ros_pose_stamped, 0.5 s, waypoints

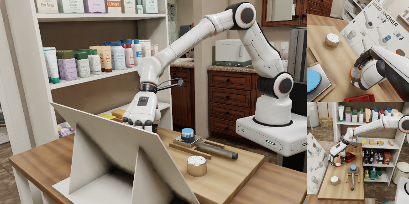R 698 47 53, 0 0 -100, 66 75 0, 43, tips 21 31 177, 34 95 178, 9 96 178, -14 58 82, -31 58 75. Base. Camera 982 779 446, -37 -88 -28, -91 41 -6
pose: {position: {x: 0.6981, y: 0.0469, z: 0.0530}, orientation: {x: 0.353, y: 0.936, z: 0.000, w: 0.001}}
gripper: {position: 0.0428}
thumb: {thumb_x: 0.0210, thumb_y: 0.0315, thumb_z: 0.1769}
index: {index_x: 0.0336, index_y: 0.0955, index_z: 0.1780}
middle: {middle_x: 0.0090, middle_y: 0.0956, middle_z: 0.1779}
ring: {ring_x: -0.0139, ring_y: 0.0583, ring_z: 0.0822}
little: {little_x: -0.0307, little_y: 0.0580, little_z: 0.0747}
base: {forward: 0.0000, left: 0.0000, turn_left: 0.000}

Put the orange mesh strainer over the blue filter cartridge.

pose: {position: {x: 0.6764, y: 0.0475, z: 0.1171}, orientation: {x: 0.278, y: 0.961, z: -0.001, w: 0.002}}
gripper: {position: 0.0283}
thumb: {thumb_x: 0.0214, thumb_y: 0.0392, thumb_z: 0.1758}
index: {index_x: 0.0338, index_y: 0.0926, index_z: 0.1779}
middle: {middle_x: 0.0090, middle_y: 0.0926, middle_z: 0.1769}
ring: {ring_x: -0.0149, ring_y: 0.0602, ring_z: 0.0814}
little: {little_x: -0.0307, little_y: 0.0590, little_z: 0.0738}
